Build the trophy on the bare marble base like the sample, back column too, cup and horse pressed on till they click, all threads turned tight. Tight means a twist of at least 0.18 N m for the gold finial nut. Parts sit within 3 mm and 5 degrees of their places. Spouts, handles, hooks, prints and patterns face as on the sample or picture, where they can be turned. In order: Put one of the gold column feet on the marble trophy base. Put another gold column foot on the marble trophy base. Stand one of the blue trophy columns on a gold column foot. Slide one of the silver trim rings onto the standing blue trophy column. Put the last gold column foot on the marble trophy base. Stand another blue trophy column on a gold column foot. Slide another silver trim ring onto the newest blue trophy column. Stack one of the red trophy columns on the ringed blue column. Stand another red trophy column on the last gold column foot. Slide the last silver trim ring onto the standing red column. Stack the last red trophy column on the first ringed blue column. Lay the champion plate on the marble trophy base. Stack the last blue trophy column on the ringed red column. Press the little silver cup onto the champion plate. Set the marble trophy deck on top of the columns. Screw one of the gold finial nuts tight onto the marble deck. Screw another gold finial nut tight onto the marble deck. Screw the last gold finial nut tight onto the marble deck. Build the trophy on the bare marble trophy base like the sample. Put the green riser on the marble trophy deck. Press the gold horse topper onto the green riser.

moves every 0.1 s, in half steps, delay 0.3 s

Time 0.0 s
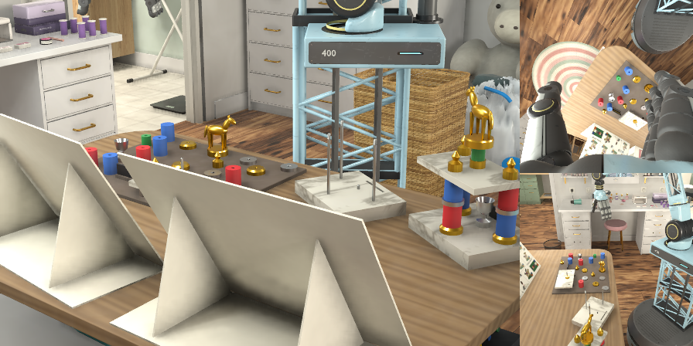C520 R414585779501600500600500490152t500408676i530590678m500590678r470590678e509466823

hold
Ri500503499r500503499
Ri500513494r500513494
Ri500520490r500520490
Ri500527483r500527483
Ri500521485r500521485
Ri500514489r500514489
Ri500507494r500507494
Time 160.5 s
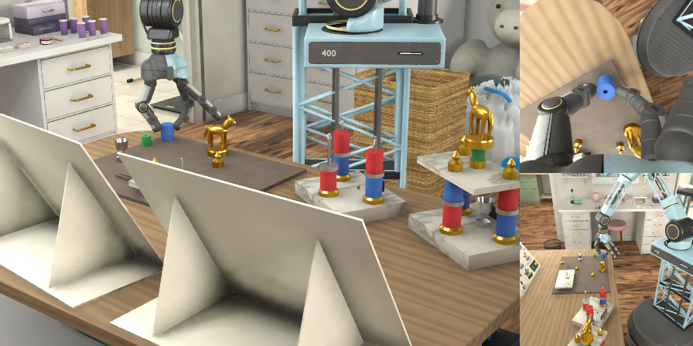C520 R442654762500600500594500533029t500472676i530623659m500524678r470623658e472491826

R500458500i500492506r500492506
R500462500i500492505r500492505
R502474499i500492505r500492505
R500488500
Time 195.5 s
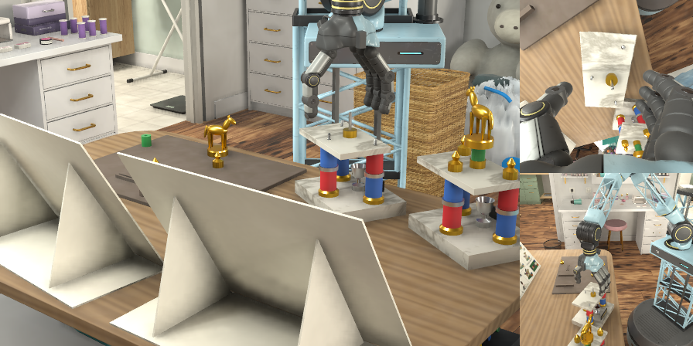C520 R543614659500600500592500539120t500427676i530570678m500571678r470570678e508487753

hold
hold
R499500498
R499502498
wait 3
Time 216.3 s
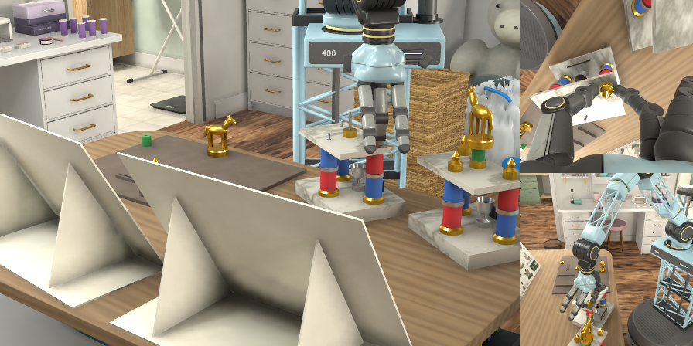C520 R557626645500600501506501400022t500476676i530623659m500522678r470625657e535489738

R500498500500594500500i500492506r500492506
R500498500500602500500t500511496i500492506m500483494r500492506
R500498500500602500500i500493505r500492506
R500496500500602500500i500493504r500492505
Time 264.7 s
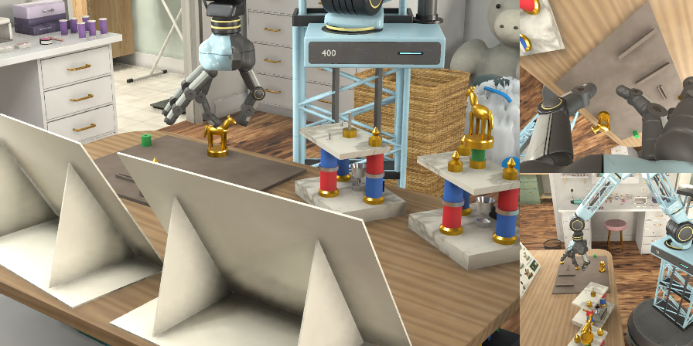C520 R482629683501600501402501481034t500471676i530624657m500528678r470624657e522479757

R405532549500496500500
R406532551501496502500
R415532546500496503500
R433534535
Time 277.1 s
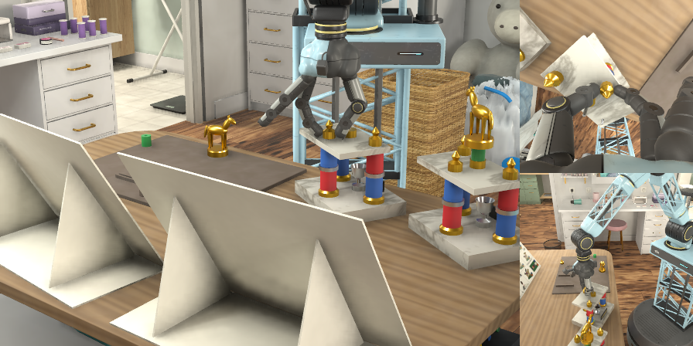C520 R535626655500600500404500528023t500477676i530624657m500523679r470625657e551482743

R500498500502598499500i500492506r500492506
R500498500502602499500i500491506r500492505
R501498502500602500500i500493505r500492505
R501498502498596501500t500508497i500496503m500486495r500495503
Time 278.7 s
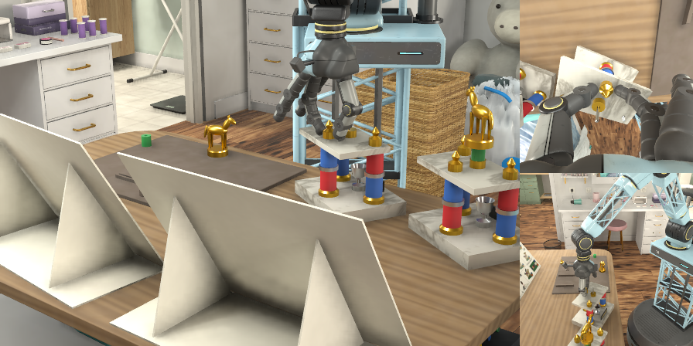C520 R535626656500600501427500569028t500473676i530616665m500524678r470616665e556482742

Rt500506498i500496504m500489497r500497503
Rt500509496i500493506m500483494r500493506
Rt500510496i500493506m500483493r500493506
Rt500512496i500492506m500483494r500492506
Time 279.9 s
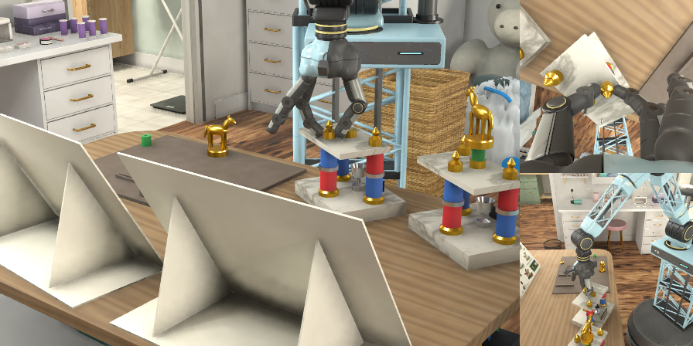C520 R535626655500600501404500527020t500479675i530606671m500521678r470607670e551482743

R500498500500602500500
R500498500500602500500i500497501r500499500
R500498500500596500500t500508497i500498501m500487495
R501498502500564500500t500503499i500501500m500496499
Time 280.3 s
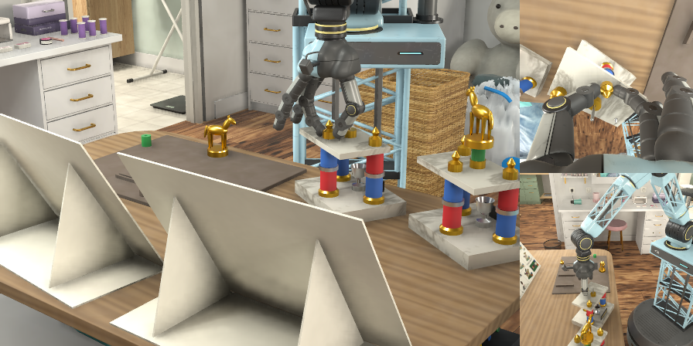C520 R535626655500600501425499566020t500478676i530599674m500521678r470600675e555482742

R501498502500530500500t500499500m500501500r500501500
hold
R500500500500496500500m500501500
R500500500500460500500t500499500m500501500
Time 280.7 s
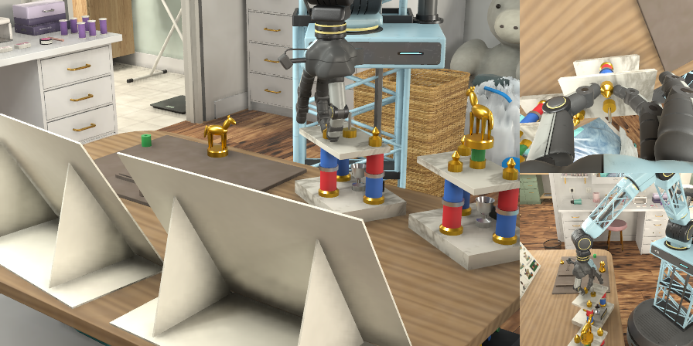C520 R535626655500600501479499598020t500478676i530597675m500522678r470598675e563483741

R500500500500422500500t500497500m500503500
R498500501498400501500
R498500501500398500500t500502500i500526482m500497500r500525482e453494510
R500500500500398500500t500505500m500494500
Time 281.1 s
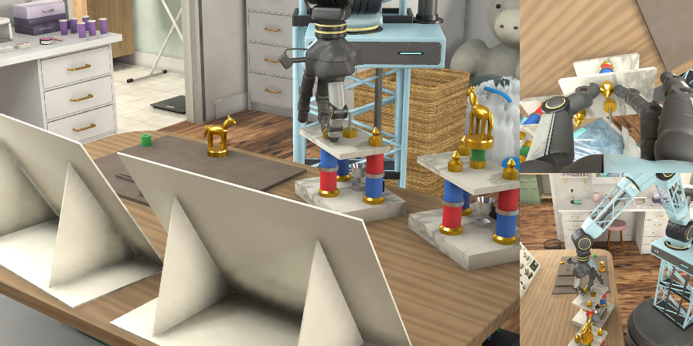C520 R535626655500600501480499598024t500476676i530598675m500523678r470599675e562483741

R500500500500404500500r500520485
R501500502500436500500t500501500m500499500
R501500502500470500500t500504498i500501500m500492497r500501500
Rt500508496i500493506m500485494r500493506
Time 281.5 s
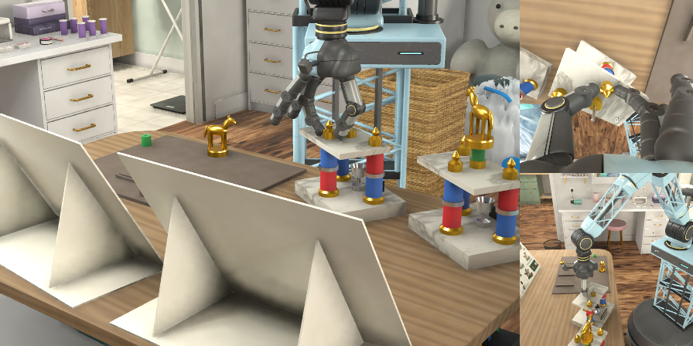C520 R535626655500600501416499554023t500476676i530617663m500523678r470617663e554482743

R500500500500506500500t500512495m500481492
R500498500499542498500t500511496i500490508r500490508
R500498500499578498500i500494504r500494505
R500498500500598500500i500496503r500496503
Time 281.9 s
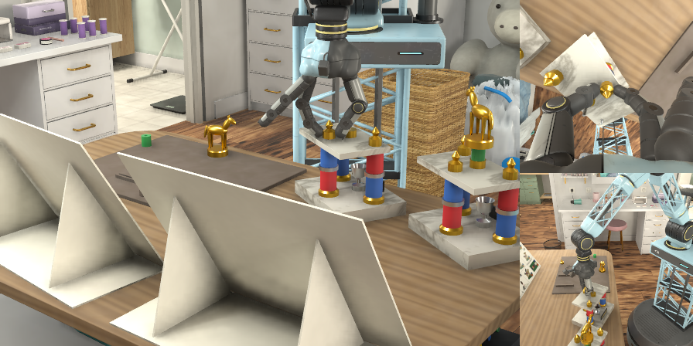C520 R535626655499600501403499526022t500477676i530624657m500522678r470624657e550482743

R500498500500602500500r500497502
R500498500500602500500e536504495
R500496500500596500500t500508497i500501500m500487495
R500498500500564500500t500503499i500499501m500495499r500501499
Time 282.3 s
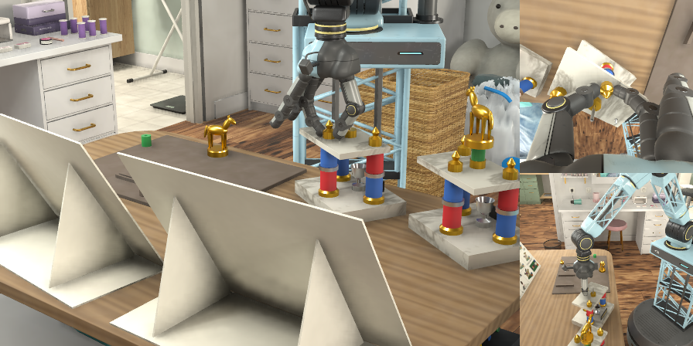C520 R535626656500600500425500567020t500478675i530607671m500521678r470611668e556482742

R501498502500530500500t500499500m500501500r500502499
hold
R500498500500494500500m500501500
R500500500500458500500t500499500m500501500
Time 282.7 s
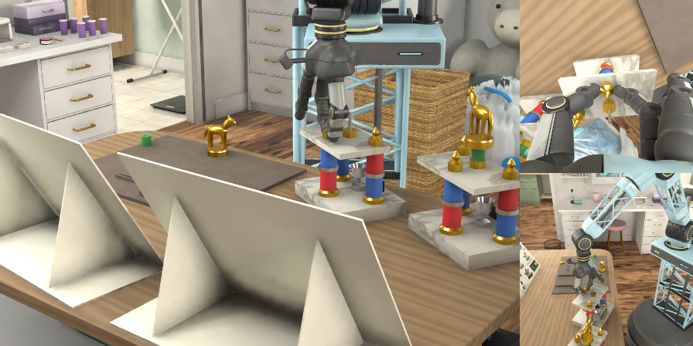C520 R535626655500600501480499598020t500478675i530608670m500521678r470608670e563483741

R500500500500422500500t500498500m500503500
R498500501500402500500t500497500
R500500500500398500500t500499500i500516487m500498500r500514488
R500500500500398500500i500517486m500495500
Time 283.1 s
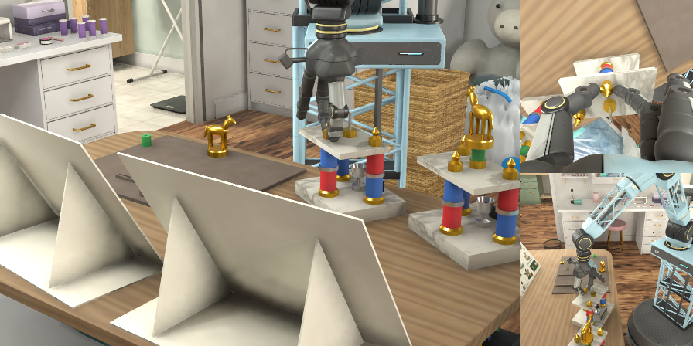C520 R535626656500600501479499598024t500476676i530608671m500523678r470610669e562483741

R500500500500404500500r500512490
R500500500500436500500t500502500i500506495m500497499r500505496
R500500500500470500500t500507498i500498502m500491496r500497503
Rt500510497i500493506m500485494r500493506
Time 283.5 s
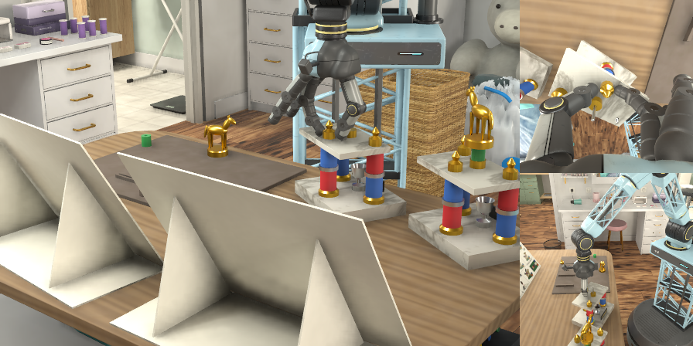C520 R535626656500600501416499554026t500474676i530618662m500523678r470619661e554482743

R500498500500506500500t500510496i500493506m500484493r500493506
R501498502500542500500t500510497i500492506m500483494r500492506e507498499
R502498499500578500500i500492506r500492506
R502498499499598498500i500492506r500492506
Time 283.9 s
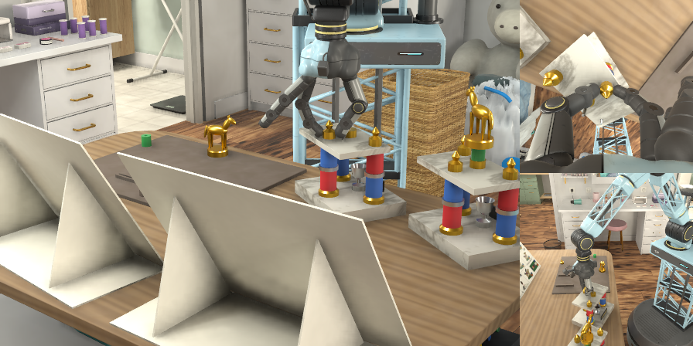C520 R535626656500600501403500526021t500477675i530621660m500521677r470621660e551482743

R502498499499602498500i500492505r500492505
R500498500500602500500i500492505r500492505
R500498500500596500500t500507498i500495503m500487496r500497502
R502498499500564500500t500502499i500502499m500496499r500503499
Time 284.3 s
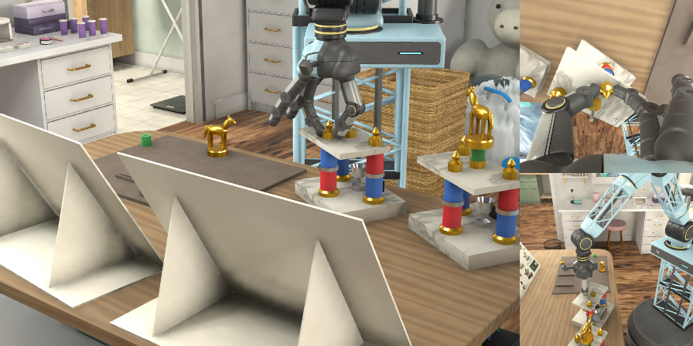C520 R535626655500600501425500566020t500478675i530612667m500521678r470612667e555482742

R500498500500530500500t500500499i500505497m500501500r500505497
R500498500t500499500i500505497
R501498502500496500500
R501498502500460500500t500499500m500500499
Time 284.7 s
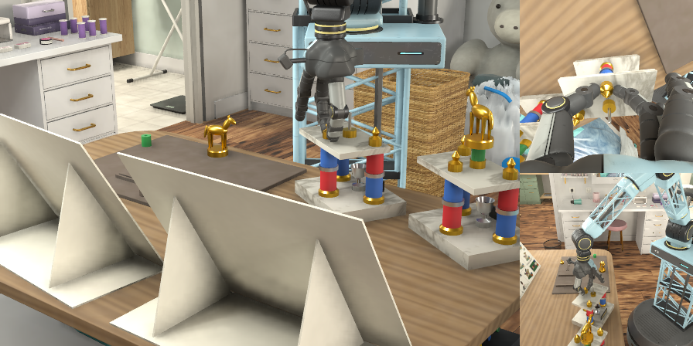C520 R535626656500600500479500598020t500477675i530605671m500521678r470607671e563483741

R500500500500422500500t500498500m500502500
R497500500500400500500t500497500m500502500
R498500501500398500500t500501500i500515488r500514488
R500500500500398500500t500504500e454496508
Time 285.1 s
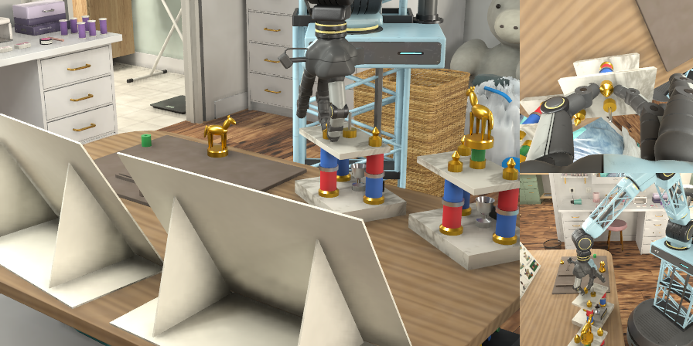C520 R536626656500600501473499596023t500476675i530610668m500523678r470611668e562483741

R500500500500404500500
R500500500500436500500t500504500r500505496
R501500502500470500500t500501500i500501499m500497500r500501499
Rt500505498i500496504m500491497r500496503
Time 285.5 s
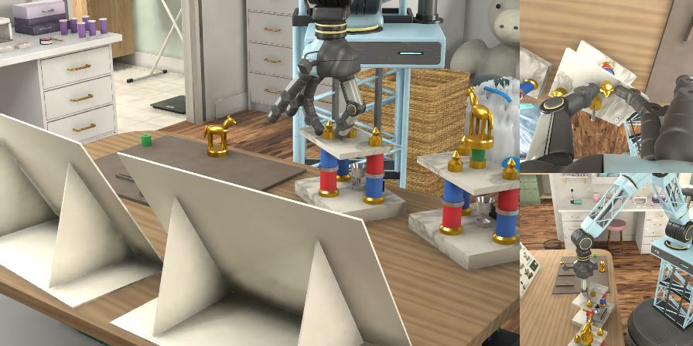C520 R535626656500600501421499562026t500475675i530618663m500524678r470617663e554482743

R498500501500506500500t500509497i500493506m500484495r500493506
R498500501500542500500t500510496i500493506m500483494r500492506
R500500500500578500500t500511496i500492506r500492506
R500500500500598500500t500512496i500492506r500492506
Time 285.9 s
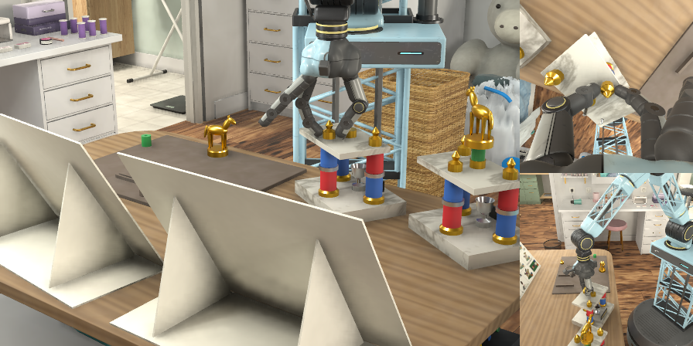C520 R535626656500600501403499526023t500478676i530624658m500523678r470623658e550482743

R500498500500602500500i500492506r500492505
R500498500500602500500i500492505r500492505e536504495
R500498500500596500500t500509497i500495503m500488496r500495503
R500498500500564500500t500503499i500501499m500496499r500502499
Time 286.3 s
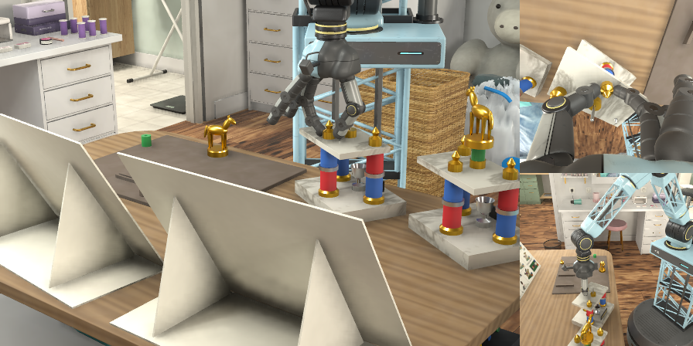C520 R535626656500600501425499566020t500478675i530614665m500521677r470614665e556482742

R501498502500530500500t500499500i500506496m500501500r500505497
hold
R500500500500502500500t500499500i500503498
R500500500m500501500
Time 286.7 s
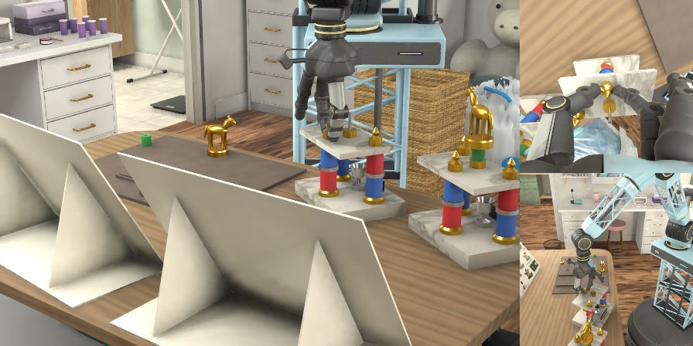C520 R535626655500600501476499597020t500478676i530607670m500522677r470607669e563483741

Rt500498500m500502500
hold
Rt500498499
Ri500503498m500499500r500503498
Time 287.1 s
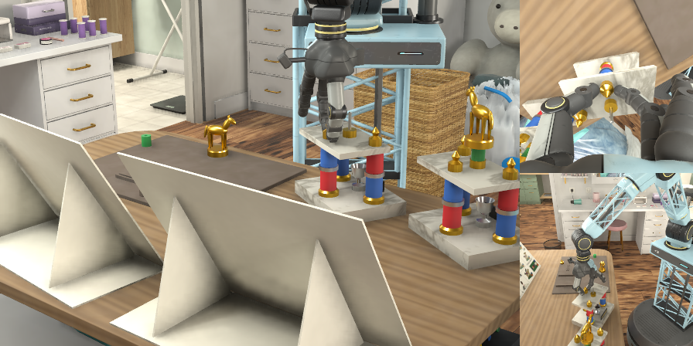C520 R535626655500600501483499599025t500476676i530613667m500524678r470612667e563483741

Rt500498500i500507494m500500501r500508495
R500500500500494500500i500509493m500501500r500509494
R500500500500460500500i500508493m500501500r500508494
R498500501500422500500i500506495r500504496
R498500501500402500500r500503497
R498500501500398500500t500501500m500499500
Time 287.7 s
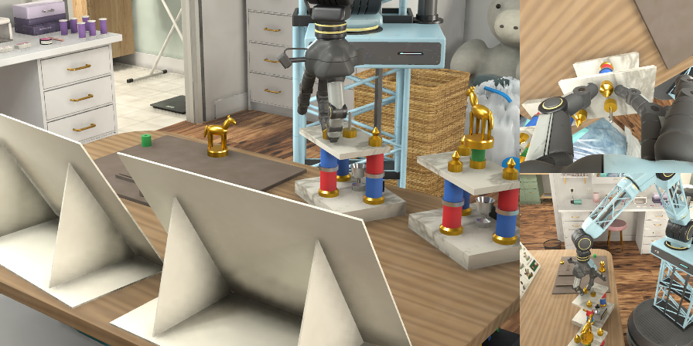C520 R535626656500600501482499598029t500473675i530618662m500525678r470620662e563483741

R500500500500398500500t500504500m500495500
R500500500500404500500e457496509
R500500500500436500500t500504500m500495500
R500500500500470500500t500504500m500501500
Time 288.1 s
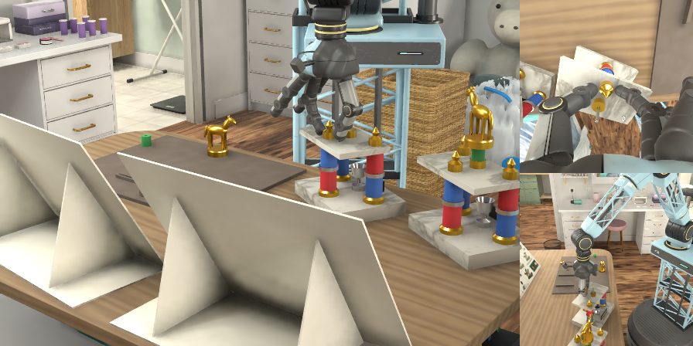C520 R535626656500600501427499569029t500473676i530624657m500525678r470621661e556482742

Rt500502499m500496498
R500500500499506498500t500506498i500494505m500488496r500500499
R498500501499542498500t500509496i500493506m500481493r500496503
R500500500500578500500t500510496i500492506r500494505
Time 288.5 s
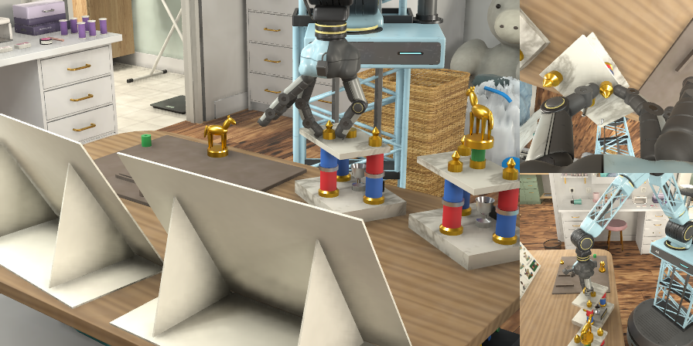C520 R535626656499600501404499527023t500476676i530624657m500522678r470621661e550482743

R501500502500598500500t500511496i500492506m500483494r500495504
R500498500500602500500i500492506r500496503
R500498500500602500500i500492505r500496502
R502498499500596500500t500508498i500495503m500487496r500498501
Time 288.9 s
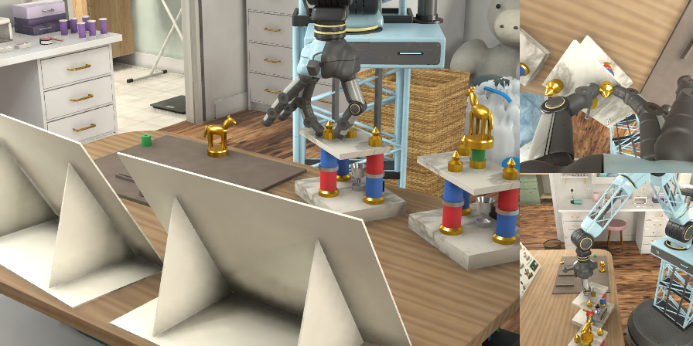C520 R535626656500600501414500552020t500477675i530618662m500520677r470614666e553482743

R500498500500564500500t500503499i500502499m500496499r500502499
R500498500500530500500t500499500i500506496m500500499r500502499
Rm500501500
R500500500500494500500t500499500r500501499
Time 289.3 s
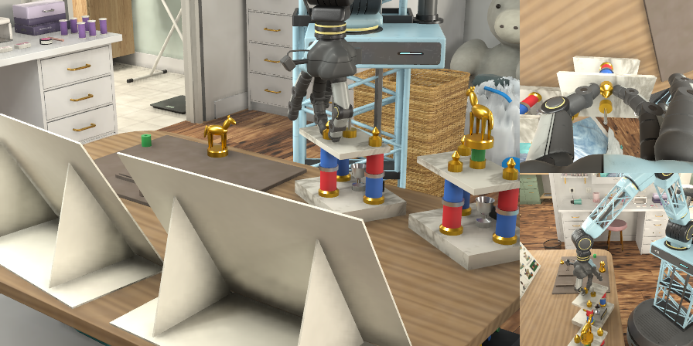C520 R535626656500600501470499595020t500477675i530608669m500520678r470609670e562483741

R500500500500458500500t500499500m500501500r500501499e477496504
R500500500500422500500t500498500m500502500
R498498501500402500500
R500500500500398500500t500501500i500511492r500513489
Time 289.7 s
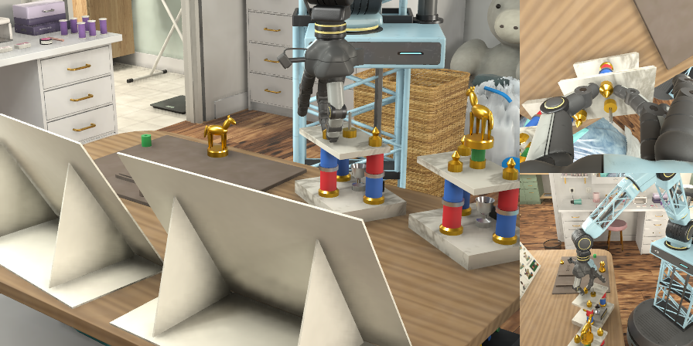C520 R535626656500600501482499598024t500475676i530614665m500522678r470611668e564483741

R500500500500398500500t500505500
R498500501500404500500
R498500501500436500500t500505500r500504497e468498506
R500500500500470500500t500502499i500501499m500496499r500501500
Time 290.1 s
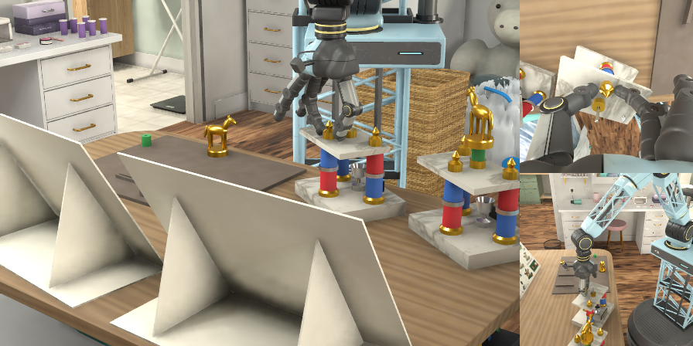C520 R535626656500600501427499569027t500474676i530617663m500524678r470615665e556482742

Rt500506498i500498502m500489497r500494505
R498500501500506500500t500510496i500494505m500483494r500493506
R500500503500542500500i500491507r500493506
R501500502500578500500t500512496i500491507m500484495r500492506
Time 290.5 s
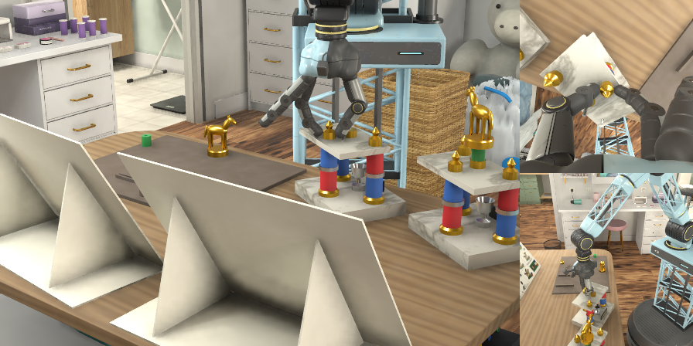C520 R535626656500600501404499528024t500477676i530623658m500524678r470625656e550482743

R500500500500598500500i500494504r500492506
R500500500500602500500i500497502r500492506
R500500500500602500500m500484494r500492505
R501500502500596500500t500509497m500488496r500495503
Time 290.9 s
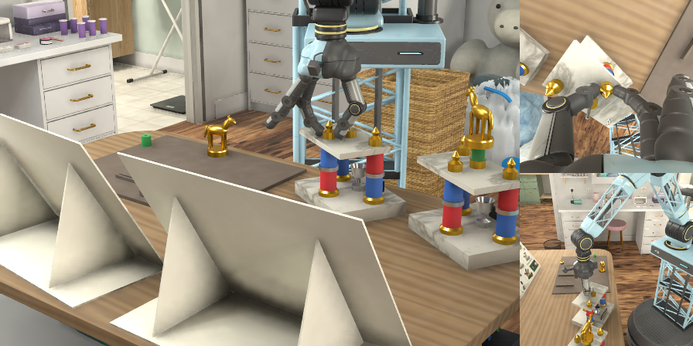C520 R535626656500600501414499551020t500478676i530612668m500521677r470617664e553482743

R501498502500566500500t500503499i500502499m500496499r500501499
R500498500500530500500t500499500m500501500r500506496
R500498500500508500500
R500500500500494500500t500499500m500501500
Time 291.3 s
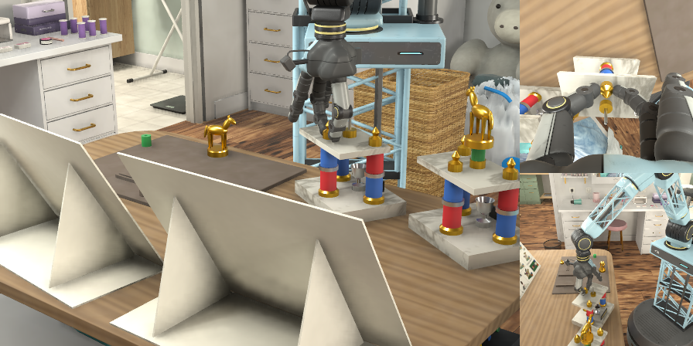C520 R535626656500600501462499593019t500478676i530606672m500521678r470608670e562483741

R501500502498458501500e477494507
R500500500498422501500t500497500m500503500
R498498501500402500500
R498500501502398499500t500502500i500515488m500498500r500512490
